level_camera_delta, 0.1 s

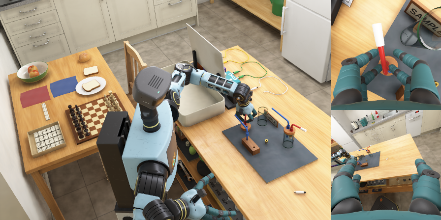R 41 942 695, 77 40 50, 39 32 -86, 112, tips 19 -66 131, 19 66 131, -19 66 131, -19 -66 131. L 262 1325 1469, 16 96 22, 82 0 -57, 28, tips 19 22 131, 19 -22 131, -19 -13 130, -19 13 130. Base. Camera 1394, -8 64 77, 99 13 0

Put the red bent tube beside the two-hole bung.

R500500500500500500500 L499499499499500501509t500503500i500497500m500497500r500504500 B500500500
